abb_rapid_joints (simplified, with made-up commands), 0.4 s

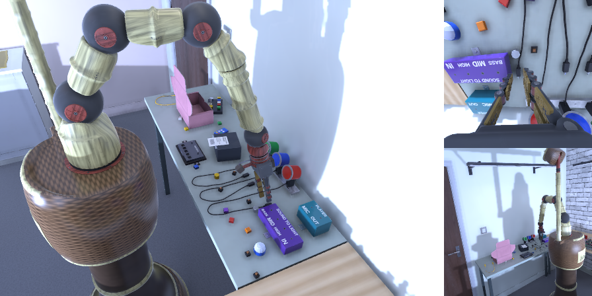R joints 20 31 49 81 -37 10 27, 563 -230 67, 14 -17 -98, 21 97 -14, 26. Torso joints 413. Base. Camera -27 -862 992, 40 66 -63, 86 -52 1
MoveAbsJ [20.4,30.9,48.7,80.6,-37.3,10.5,27.4], v10, fine, tool0;
g_MoveTo 25.8;
Set_torso [412.6];
Set_base [0.0,0.0,0.0];

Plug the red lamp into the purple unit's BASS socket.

MoveAbsJ [20.4,32.4,51.9,76.5,-39.6,10.3,30.6], v60, fine, tool0;
g_MoveTo 19.8;
